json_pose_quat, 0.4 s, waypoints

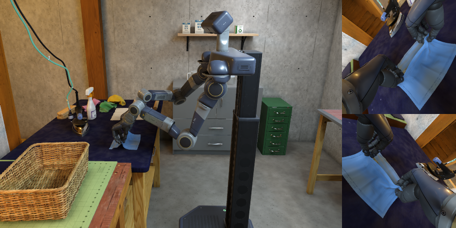R 564 -76 901, 1 0 -100, 93 37 1, 0, tips 16 44 122, 21 57 124, 4 56 124, -12 54 122, -27 56 109. L 568 73 901, 1 0 -100, -92 40 0, 0, tips 14 -38 125, 20 -50 126, 5 -49 125, -13 -47 122, -27 -49 110. Base. Camera 241 1424 1511, 4 -95 -32, -100 -4 0
{"right": {"position": [0.564, -0.076, 0.901], "rotation": [0.002, 0.562, 0.827, 0.004], "gripper": 0.000, "thumb": [0.016, 0.044, 0.122], "index": [0.021, 0.057, 0.124], "middle": [0.004, 0.056, 0.124], "ring": [-0.012, 0.054, 0.122], "little": [-0.027, 0.056, 0.109]}, "left": {"position": [0.568, 0.073, 0.901], "rotation": [0.002, -0.550, 0.835, -0.001], "gripper": 0.000, "thumb": [0.014, -0.038, 0.125], "index": [0.020, -0.050, 0.126], "middle": [0.005, -0.049, 0.125], "ring": [-0.013, -0.047, 0.122], "little": [-0.027, -0.049, 0.110]}, "base": [0.000, 0.000, 0.000]}

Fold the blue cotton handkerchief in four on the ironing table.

{"right": {"position": [0.565, -0.076, 0.915], "thumb": [0.016, 0.049, 0.119], "index": [0.021, 0.052, 0.122], "middle": [0.004, 0.055, 0.123]}, "left": {"position": [0.569, 0.073, 0.915], "thumb": [0.016, -0.055, 0.119], "index": [0.020, -0.039, 0.122], "middle": [0.004, -0.046, 0.124]}}
